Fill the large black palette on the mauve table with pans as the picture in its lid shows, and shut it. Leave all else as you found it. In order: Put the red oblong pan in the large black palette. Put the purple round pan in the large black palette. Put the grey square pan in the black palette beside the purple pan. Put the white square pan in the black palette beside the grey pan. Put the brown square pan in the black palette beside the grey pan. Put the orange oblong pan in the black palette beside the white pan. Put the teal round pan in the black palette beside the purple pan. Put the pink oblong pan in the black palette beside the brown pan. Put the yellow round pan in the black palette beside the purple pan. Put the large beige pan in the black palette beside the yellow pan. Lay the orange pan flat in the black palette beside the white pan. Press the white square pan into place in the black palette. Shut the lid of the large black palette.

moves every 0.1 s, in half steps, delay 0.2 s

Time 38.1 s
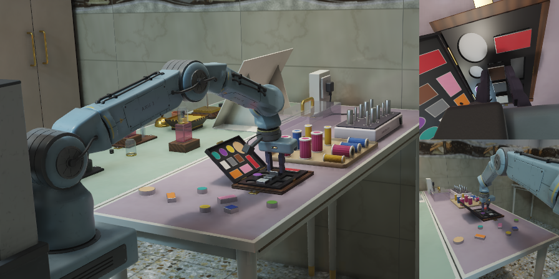C513 R538635728506599510585500447026e483558666

hold
R500502500
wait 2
R500502500500500500510
R500502500500500500504
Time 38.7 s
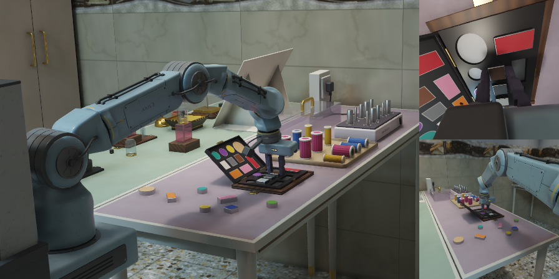C513 R538636728506599511585500447026e483559666

hold
hold
hold
hold
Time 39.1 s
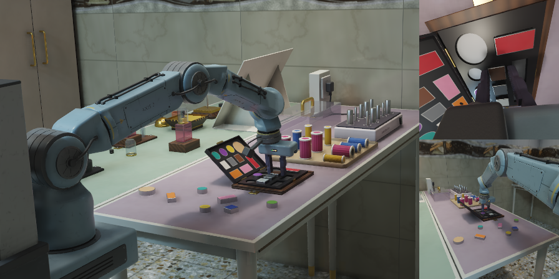C513 R538636728506599511585500447030e483559666

R500492500
R496478498500502500500
R487460496500508500500
R472444488497516501500
R451442478496522503500
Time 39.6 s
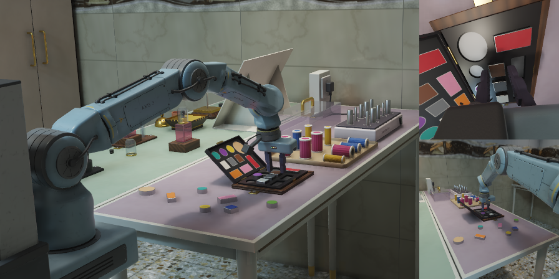C513 R536630728507599510583500444030e481554665

R430454470496528503500
R418472463496530503525
R411488462496530503500
R408498461498530504500
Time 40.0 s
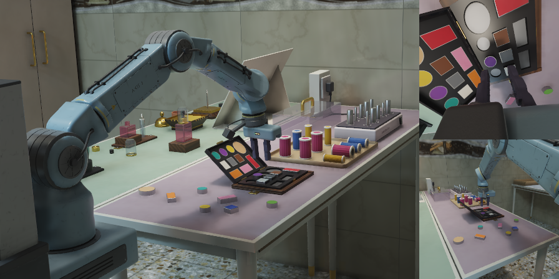C513 R523622722507600507571500430032e471535663

R406500460498530504500
R408500461496528504500
R407500462496528504500
R407504462497530505500
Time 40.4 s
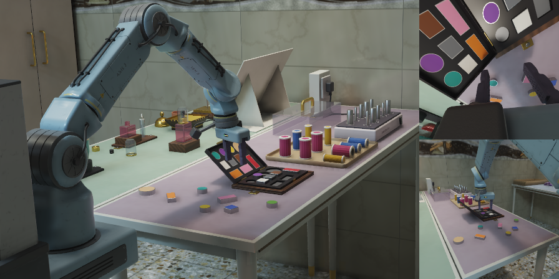C513 R503622713506600504554500416055e458521661

R406508460498530504500
R410516462498528504500
R414526466498528504500
R426534470497528505500
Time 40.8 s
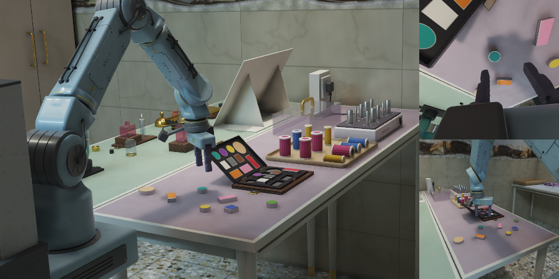C513 R483623705503600502534500406055e446513660

R441538475498524504500
R456534480498520504500
R470526487499512502500
R487516496
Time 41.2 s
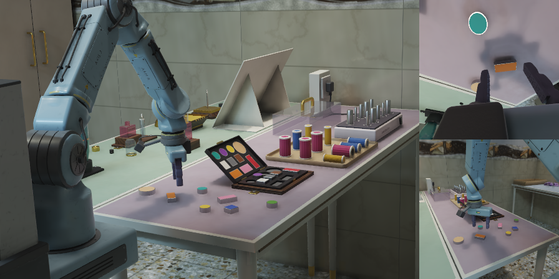C513 R469631699501600500516500401055e440513662

hold
R498500499
hold
R500500500
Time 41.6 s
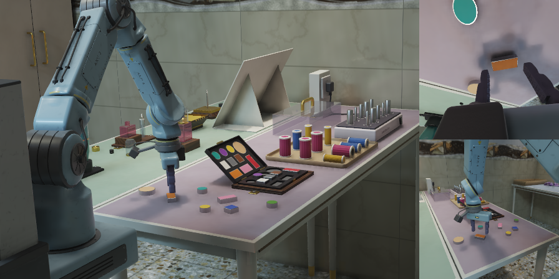C513 R467633698501600500514500401055e439514663

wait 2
R501508498500502500500
R500518496
R500524496
R499522497501500503500
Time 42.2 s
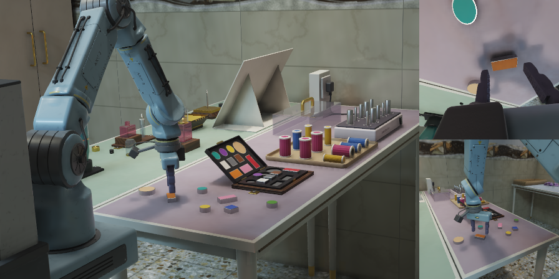C513 R467635698501600500513500401055e440515664

R500516500
R500510500500500500500
hold
hold
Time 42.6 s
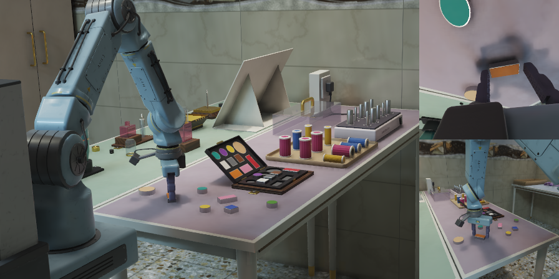C513 R467638697500600500513500401055e442517665

hold
R500500500500500500489
hold
hold
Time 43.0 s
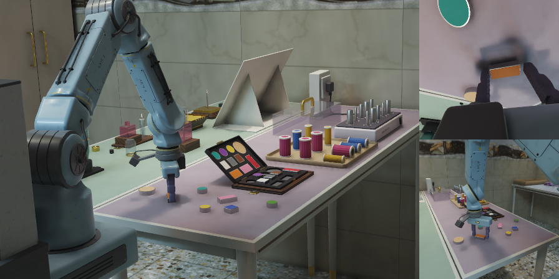C513 R467639697500600500513500401055e442517665

hold
R502492501500500500494
R504480500500502500500
R513464502500506500500
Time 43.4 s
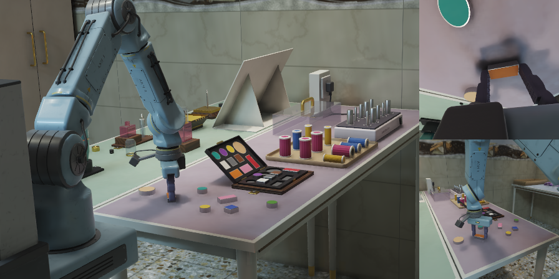C513 R467638698500600500513500401047e442517665

R529450505500512500500
R553452511500518500500
R575464515500522500500
R590480516500524500500
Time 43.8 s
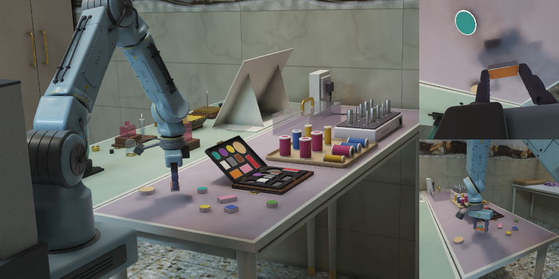C513 R474629699500600500505500400047e441513661

R597492517500524500500
R598498518500522500500
R597500520500522500500
R597500517501522498500
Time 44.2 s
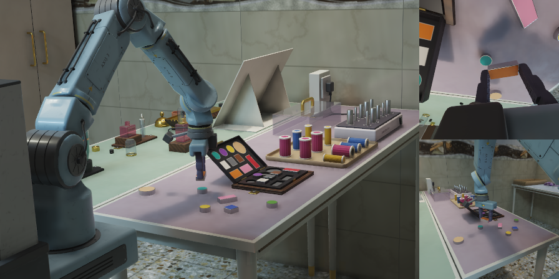C513 R497626703500600500485499401047e451519663

R598500518501522498500
R597502520502524501500
R600502519502524501500
R597506517501522498500
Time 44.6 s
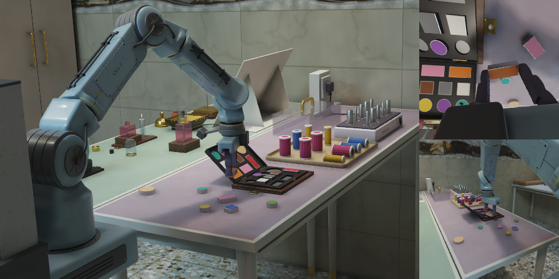C513 R515626707500600500470500405047e462529666

R589512518501522498500
R579520517500522500500
R565522513500520500500
R547520508501514498500
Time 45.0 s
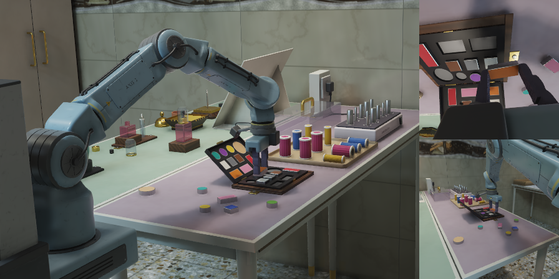C513 R535629711499600500454499411047e474545667

R529514505501508498500
R516510504500504500500
R505504503500502500500
hold
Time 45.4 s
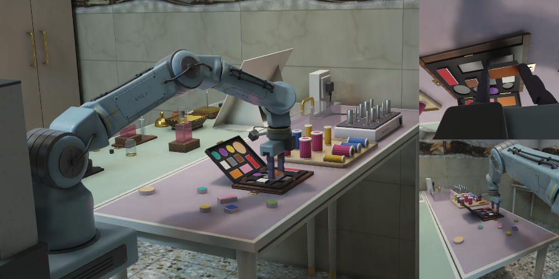C513 R542632712500600500447500415047e480555667

hold
hold
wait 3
R499508497
R498514495
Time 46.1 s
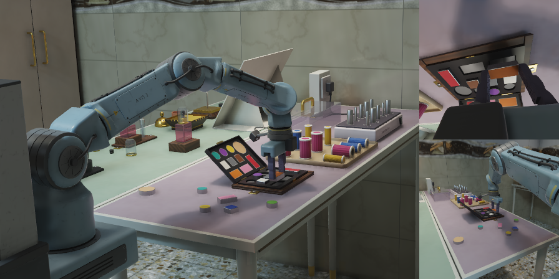C513 R543632712500600500447500415047e480555667

R499516497
R500514500
R500512500
R500510500
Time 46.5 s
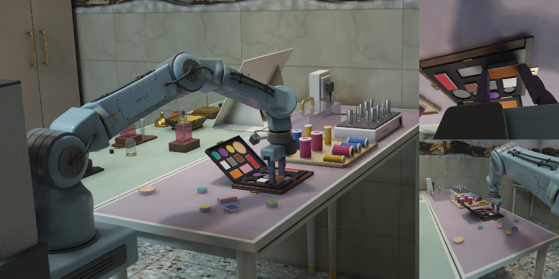C513 R542635711500600500447500415047e480556667

hold
hold
R500502500500500500510
R500502500500500500504
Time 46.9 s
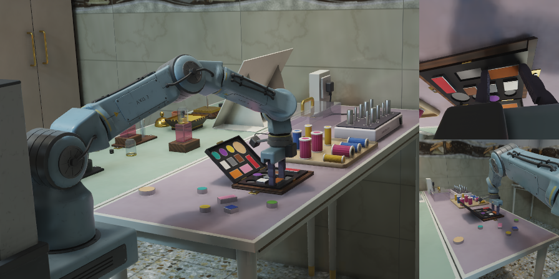C513 R542636711500600500447500415047e480557668

hold
hold
hold
hold
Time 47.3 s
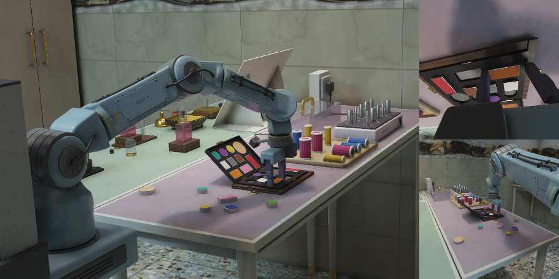C513 R542637711500600500447500415057e480557668

hold
hold
R500498500
R498486499
R494474499502500501500
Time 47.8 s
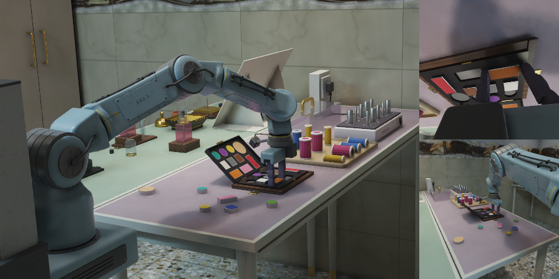C513 R542636711500600500447500415051e480557668

R479462498503500504500
R461458498504500506500
R435468496504500509500
R419482493504500509500
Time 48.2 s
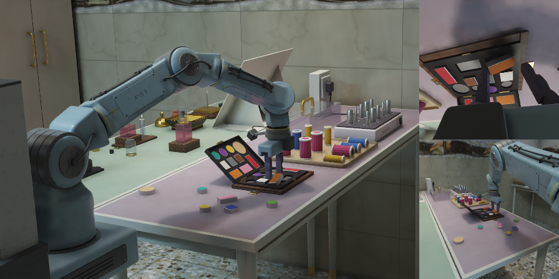C513 R538629711498600502447501415051e477548667

R408496492504500509500
R405500493506500510484
R403498494506500510500
R404502495504500509500
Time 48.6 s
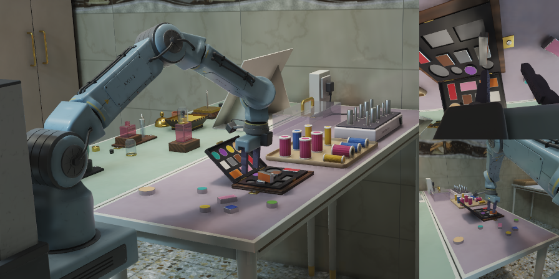C513 R516626710491599507447501415047e467534666

R411510496504500509500
R417518496504500509500
R431522495504500509500
R445522497503500508500
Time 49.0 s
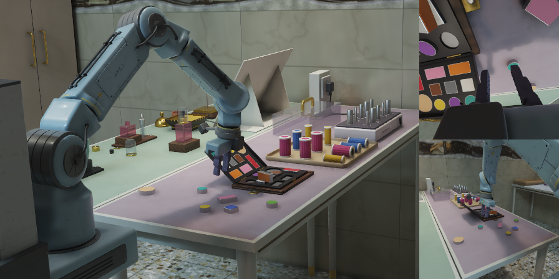C513 R499628709485598510447501415035e459525664

R463520497502500505500
R478514500
R491506500
R498502499
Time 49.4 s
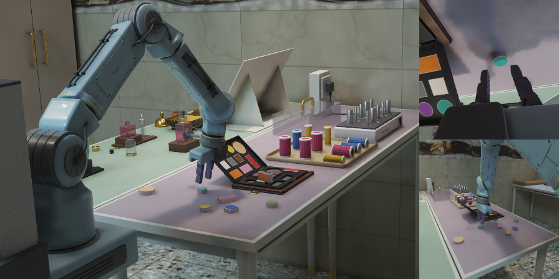C513 R490633708481598512447500415035e457524664

hold
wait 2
R498510495
R497518492502498501500
R499522493
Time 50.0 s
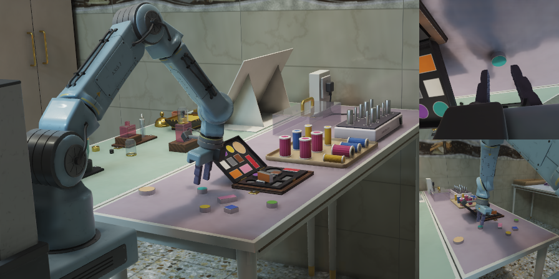C513 R490633708481598512447500415035e458524664

R499520497
R497516501
R500510500
hold
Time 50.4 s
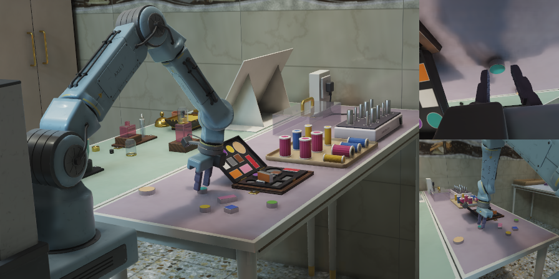C513 R489637707481597512448500415035e459526665

R500502500
R500500500500502500489
hold
R500500500
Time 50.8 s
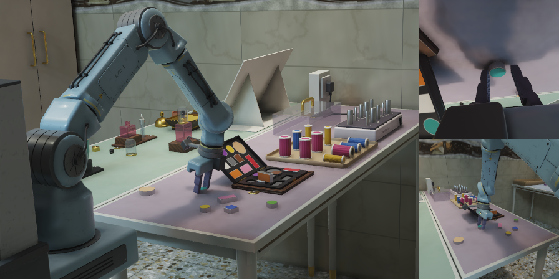C513 R490638707481597512448501415035e460527665

hold
R500500500500498500494
hold
R500498500
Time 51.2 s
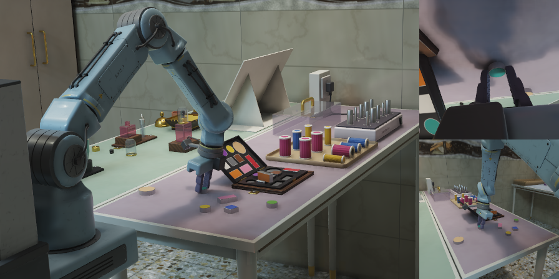C513 R490638707481597513447501415027e460527665

R502484501
R505468503500496500500
R521448508500486500500
R538438513499476502500
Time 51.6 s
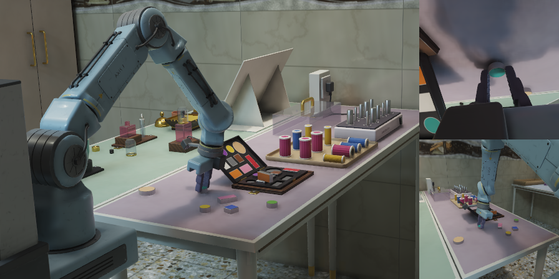C513 R490635707481597512449501414027e459525664

R563444521499470502500
R580462527500466500500
R585494531500464500500
R583520530500464500500
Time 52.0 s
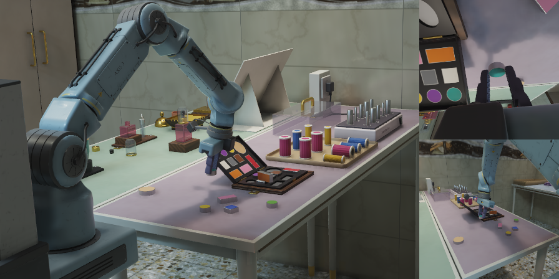C513 R500624710478597508465500406027e464527662

R571536524501468498500
R555536519501472498500
R537528512500482500500
R521522508500490500500
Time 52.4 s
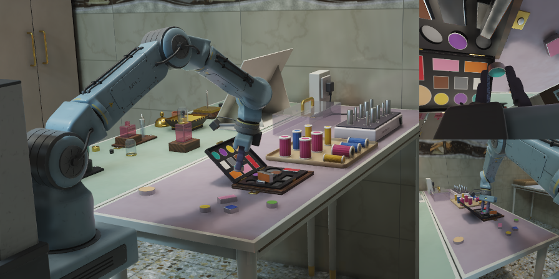C513 R518629717477597502493500400027e476544665

R510510503
hold
hold
hold
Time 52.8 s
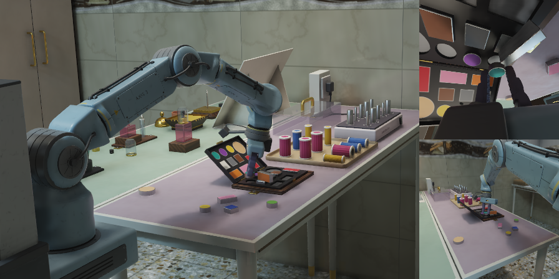C513 R521632718477597501497500400027e478550666

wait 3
R500508500
R500516500
R500518500
R500514500
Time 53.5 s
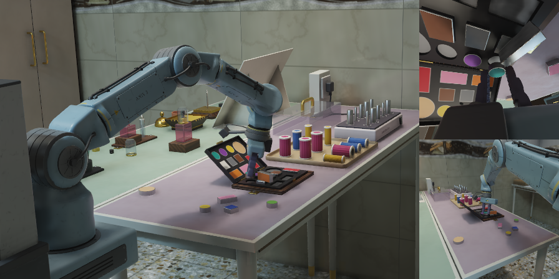C513 R521633718477597501497500400027e479550666

R500510500
R500508500
R500508500
hold
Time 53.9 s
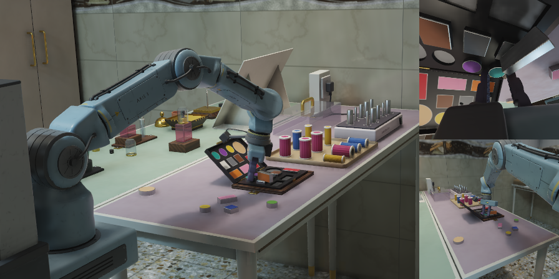C513 R521635718477597501497500400027e479552666

hold
R500502500500500500510
R500502500500500500505
hold
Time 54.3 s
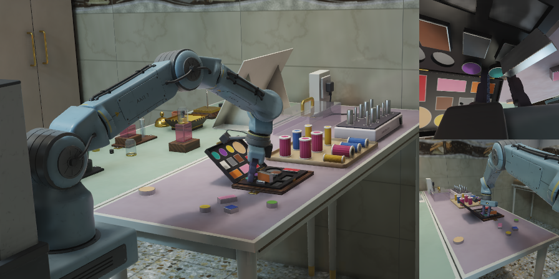C513 R521636718477597501497500400027e479552667

hold
R498494499
R498482499501498498500
R493468487501492494500
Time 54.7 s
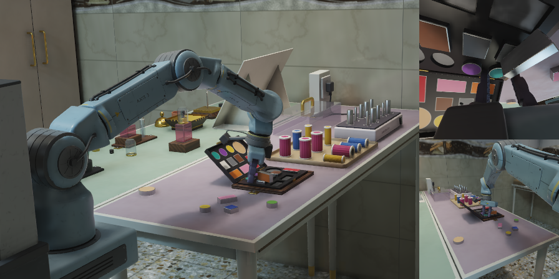C513 R521636718477597501497500400032e479552666

R484458470500484487500
R475460452500480482500
R468476439501478480500
R462492432501476480500
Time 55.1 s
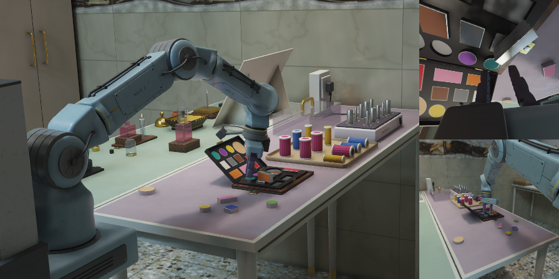C513 R519629713484599500505501400032e473537664

R457504425504476479500
R455514419504474479500
R462522429504474479500
R469524446504478482500
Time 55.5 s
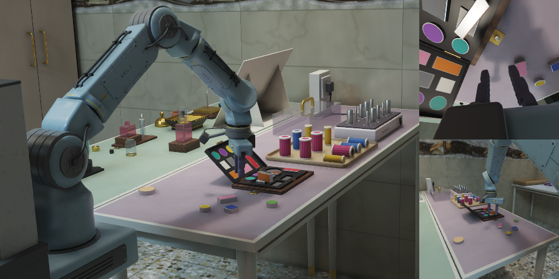C513 R509628696501600501526501403032e464520657

R479520465504486488500
R488514479501492494500
R494508490
R497502496
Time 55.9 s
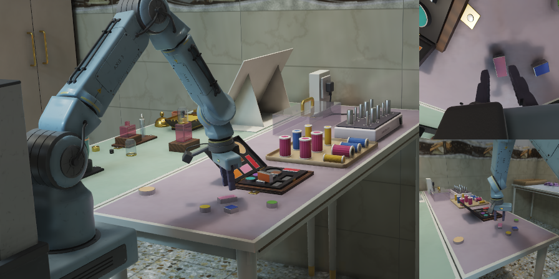C513 R504633687511599505537500407032e462516654

R500500500500500500500
R502500501
hold
hold
R501508498
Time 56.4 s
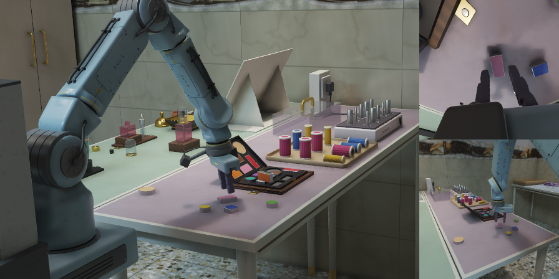C513 R504633687511599505538500407032e462516654

R500518496
R500522496
R500520500
R500514500
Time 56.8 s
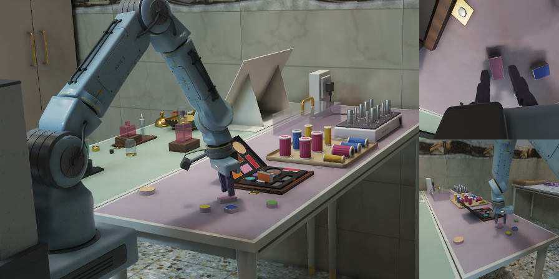C513 R504636686511599504538500407032e463518655

R500510500501500498500
hold
hold
hold
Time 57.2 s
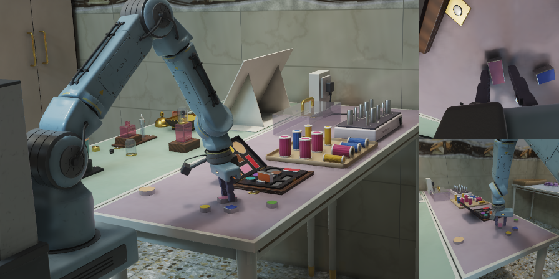C513 R504638686511599505538500407032e464519656

R500500500500500500487
hold
hold
hold
R502500501500500500493
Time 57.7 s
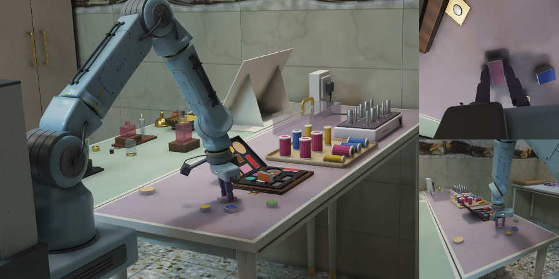C513 R504638686511599505538500407023e464519656

hold
R500492500
R502480501500498500500
R509464509500492500500
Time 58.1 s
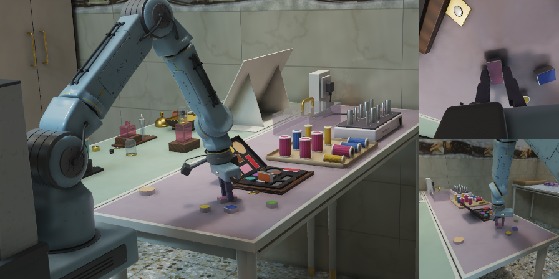C513 R504638686511599505538500407022e463519656

R523452521500484500500
R539454533499478502500
R556466548500474500500
R568480556500472500500
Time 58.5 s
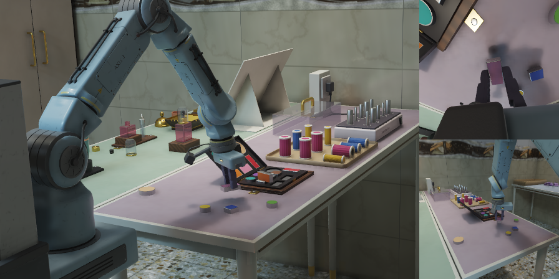C513 R510628692510599506549500413022e464516652

R572492561500472500500
R574500562500472500500
R575504564500472500500
R572506563502472501500
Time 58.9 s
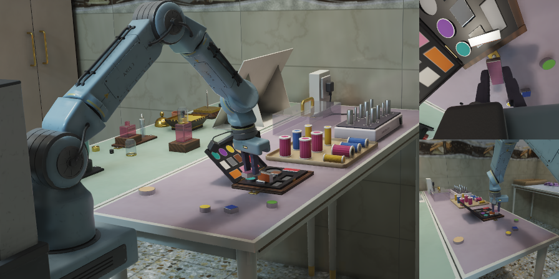C513 R524626703509599507565500424022e473526654

R569512559503472499500
R560518550501472498500
R549524545501474498500
R535528533500482500500
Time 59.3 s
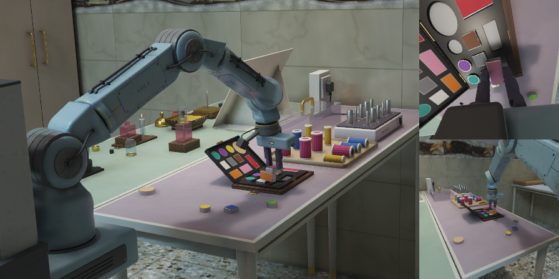C513 R539628716507599509580500439022e483543658

R521518520500490500500
R511508510
R504504504503498499500
hold
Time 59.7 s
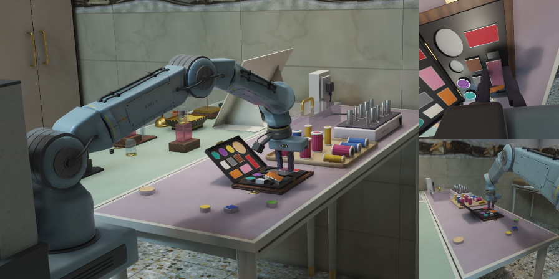C513 R545632721506599510585500447022e487556661

R498498499500500500500
hold
R500500500
hold
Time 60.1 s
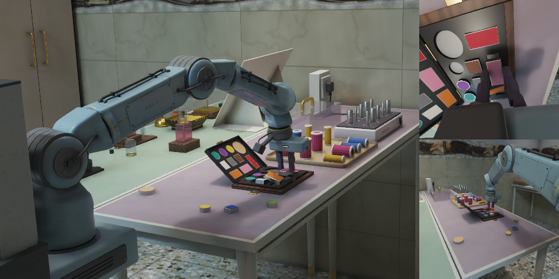C513 R545632721506599511585500448022e487555660

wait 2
R502508501506500496500
R503514504513500493500
R501514503510500494500
R499512502
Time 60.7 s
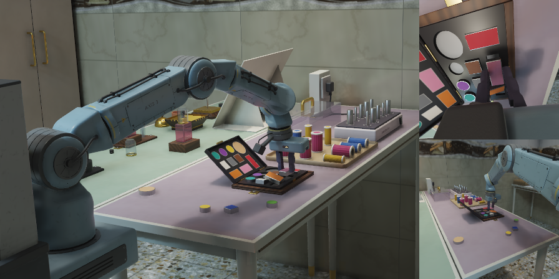C513 R545634721509598515585500448022e487553659

R500512500
R500510500
hold
hold
